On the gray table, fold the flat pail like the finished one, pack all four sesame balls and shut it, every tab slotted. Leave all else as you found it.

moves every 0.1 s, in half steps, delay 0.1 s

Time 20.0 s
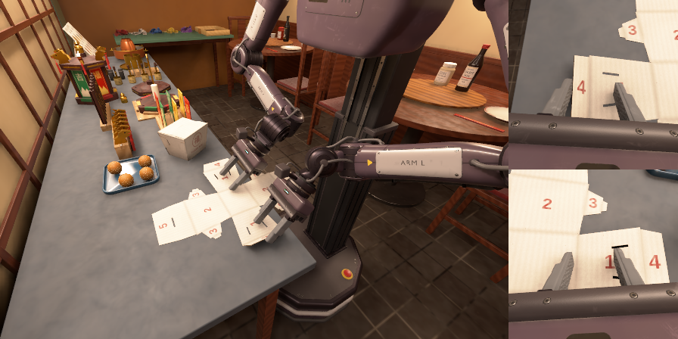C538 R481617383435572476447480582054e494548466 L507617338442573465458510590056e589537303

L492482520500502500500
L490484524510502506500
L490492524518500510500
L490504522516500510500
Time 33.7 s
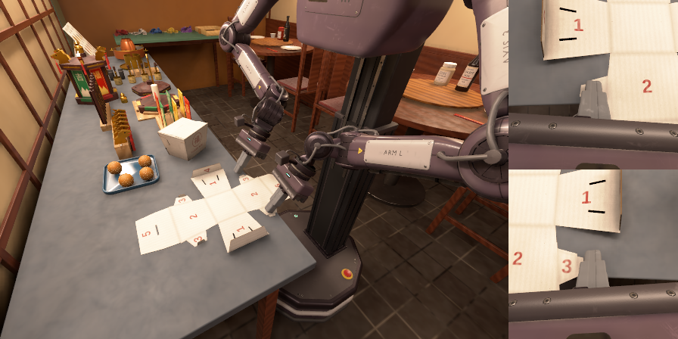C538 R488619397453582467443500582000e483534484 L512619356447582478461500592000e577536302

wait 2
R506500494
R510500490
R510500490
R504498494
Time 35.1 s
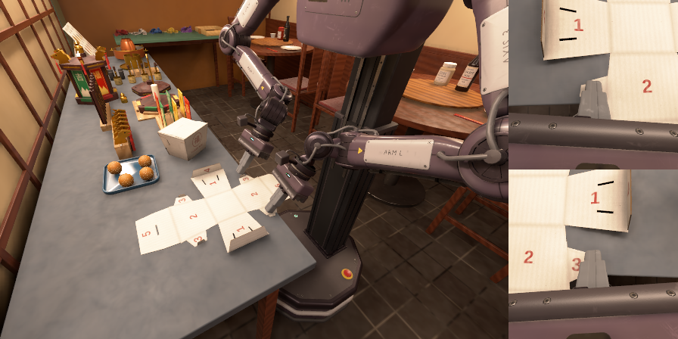C538 R490617394453582467443500582000e484536481 L512619356447582478461500592000e577536302

R506510492
R504512496 L502504496
R502508498 L510494476
L518486456
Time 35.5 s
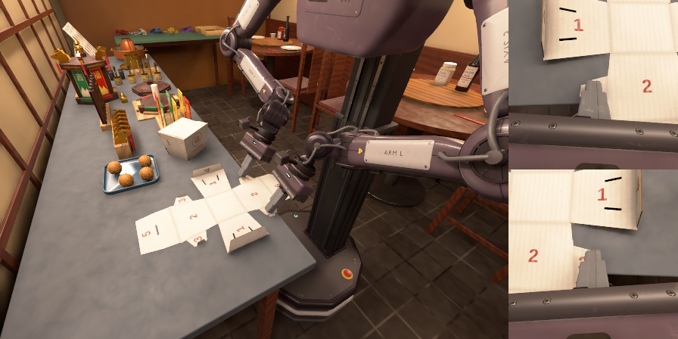C538 R492618392453582467443500582000e484538479 L512619356447582478461499592000e577536302

R500504498500500500500 L516496462
L510514480
L504512492
hold
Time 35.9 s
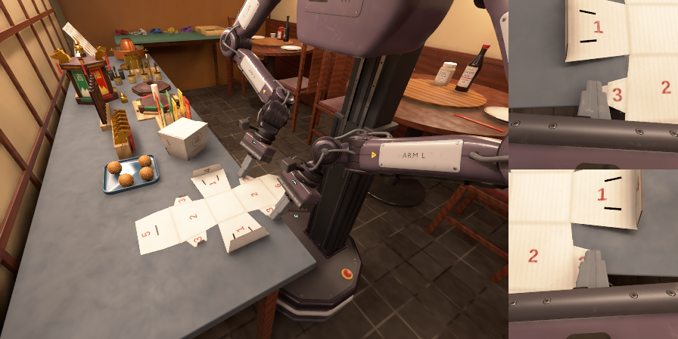C538 R492618392453582467443500582000e484538479 L515619349447582478461500592000e582532297

L500502500
hold
hold
L498502504
L496502510
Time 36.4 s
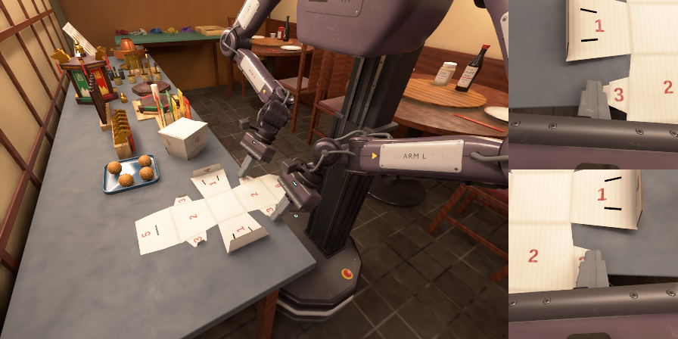C538 R492618392453582467443500582000e484538479 L515619349447582478461500592000e582532297

L494502512
L494500510
L496498506
L498496504
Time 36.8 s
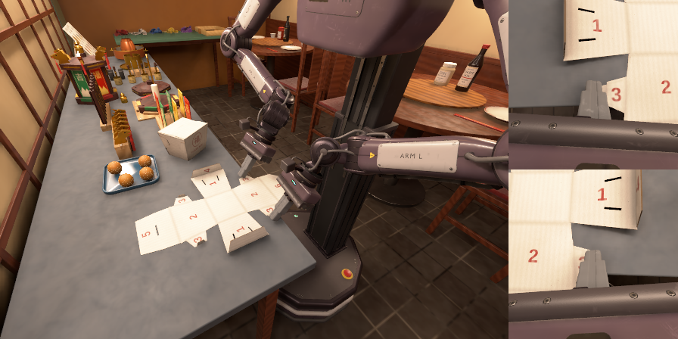C538 R492618392453582467443500582000e484538479 L515619350447582478461500592000e581533298

L498492506
L496490508
L496490510
L494492514
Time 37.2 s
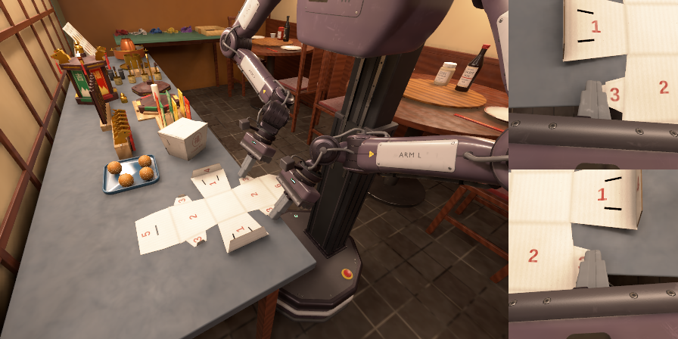C538 R492618392453582467443500582000e484538479 L515618350448582477461500592000e581533298

L494498516
L494504516
L496510512
L498514506
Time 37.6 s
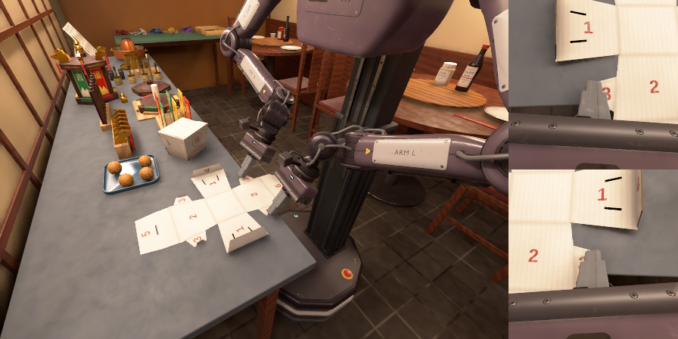C538 R492618392453582467443500582000e484538479 L513617353447582478461500592000e579534299

R500498504 L500510502
R496486508 L500506502
R480476502498502504500
R458472488492504512500
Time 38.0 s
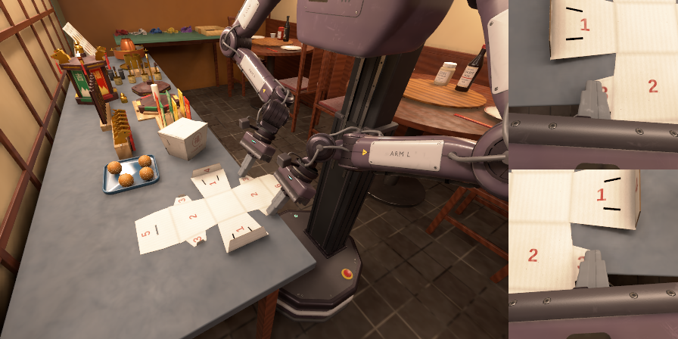C538 R491617393453582467443500582000e484537480 L513618354447582478461499592000e579535300

R442478474490504514500
R430486462490504514500
R426500458494504512500
R428512460
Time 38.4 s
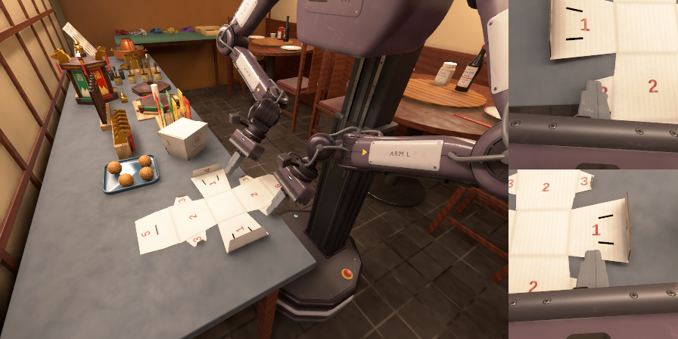C538 R479613387445575464445500584000e481536478 L513618354447582478461500592000e579535300

R448522472498500500500
R478532490
R498526498
R502510500
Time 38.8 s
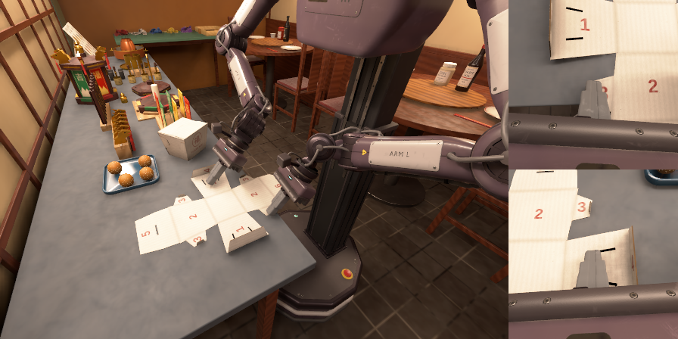C538 R468618381443573463446500584000e481537476 L513618354447582478461500592000e578535300

hold
hold
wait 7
L502494496
L504484488
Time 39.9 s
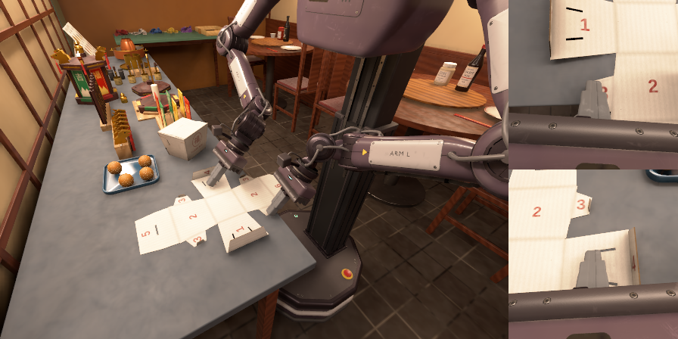C538 R468618381442573463446500584000e481537475 L513618354447582478461500592000e578535300

L510478464500498506500
L518478442500498514500
L520484426500496520500
L510490418500494522500
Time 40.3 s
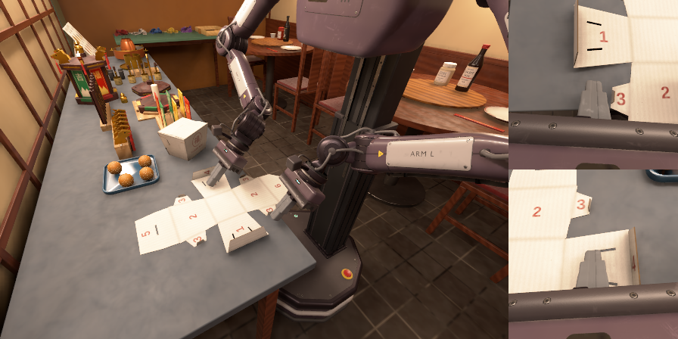C538 R468618381442573463446500584000e481537475 L515614344442578477460497592000e583530295

L480496426502496514500
L448502436500498506500
L430504446
L426506460500500500500
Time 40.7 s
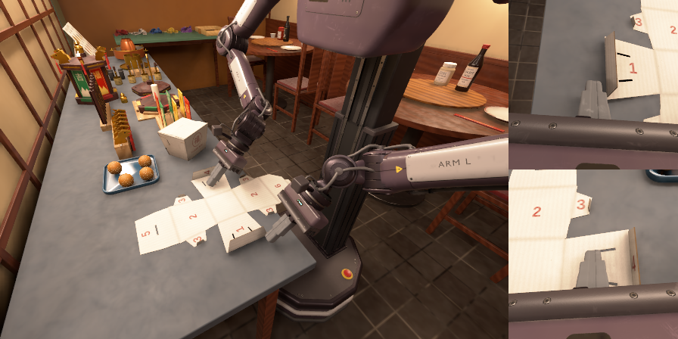C538 R468618381442573463446500584000e481537475 L509614328436573475458493590000e588522290

L446516480
L470524500
L486518514
L490504518502500502500
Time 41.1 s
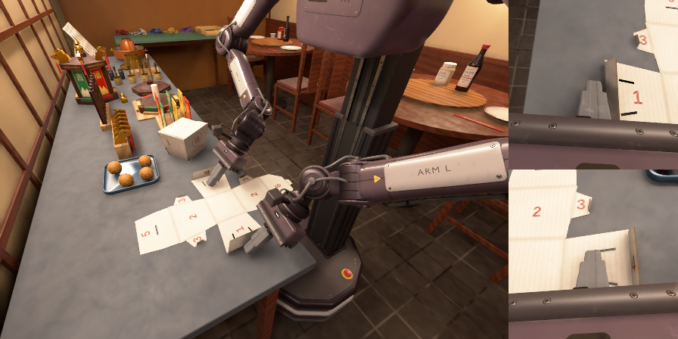C538 R468618381442573463446500584000e481537476 L498618325436573476458493590000e583522290

L494494514514500508500
L498488508526500514500e516478486
L498482510532502518500
L498480512532502518500
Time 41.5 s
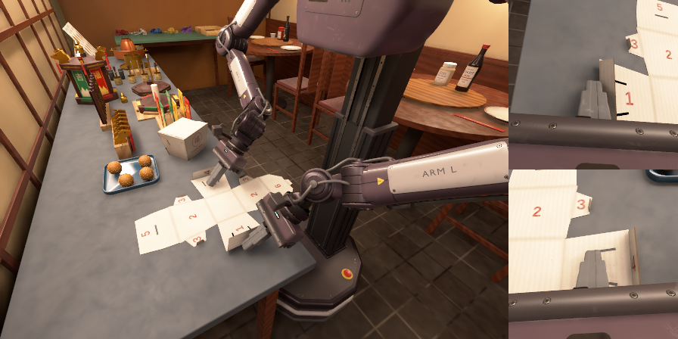C538 R468618381442573463446500584000e481537475 L497616327430570485459478589000e584522290

L496476514532500516500
L494470518530500516500
L488462528522500512500
L482456538514502506500
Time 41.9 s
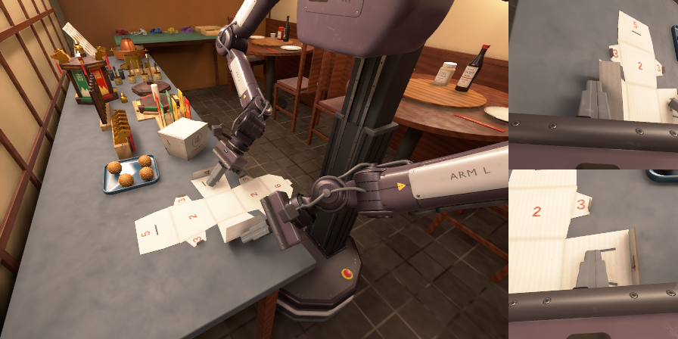C538 R468618381442573463446500584000e481537475 L496611329422563500463454581000e589517287

L476458546
L472466552500500502500
L468478558
L470488556
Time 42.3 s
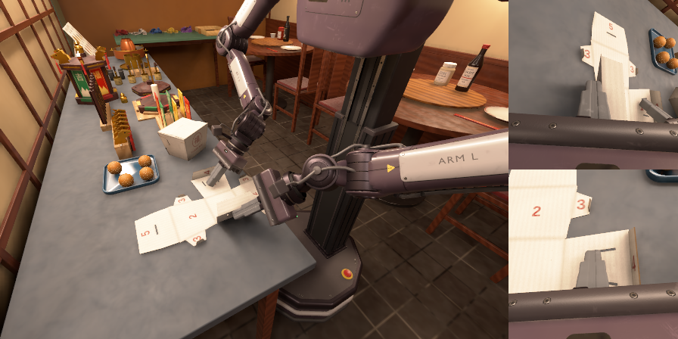C538 R468618381442573463446500584000e481537475 L491603340421561503465450579000e588518288

L482494536
hold
hold
hold
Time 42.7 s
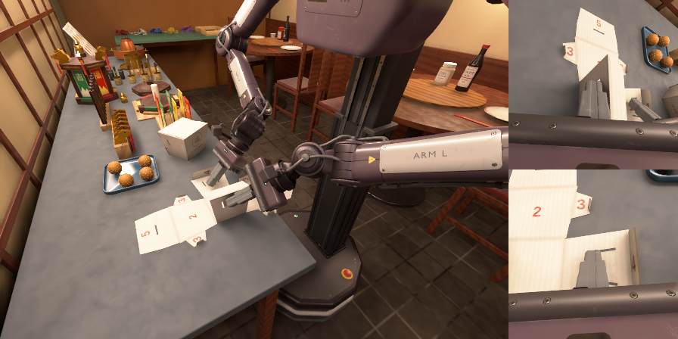C538 R468618381442573463446500584000e481537475 L487601346421561503465450579000e583522290

hold
hold
L500502500
hold
hold
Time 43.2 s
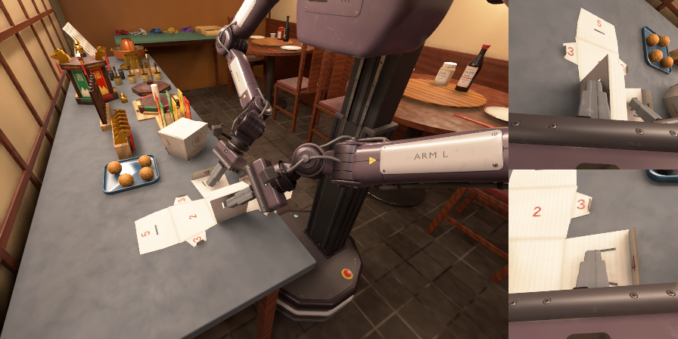C538 R468618381442573463446500584000e481537475 L487602346421561503465450579000e583522290

hold
L488510526
L474520550e458536526
L472532554
L476540544
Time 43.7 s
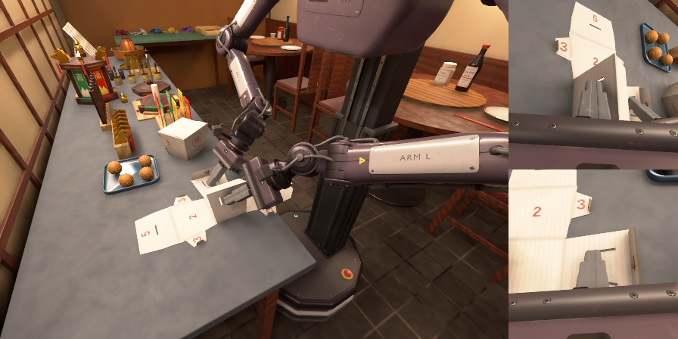C538 R468618381442573463446500584000e481537475 L484604351421561503465450579000e579527293

L484546536
L488544528
L494530516
hold
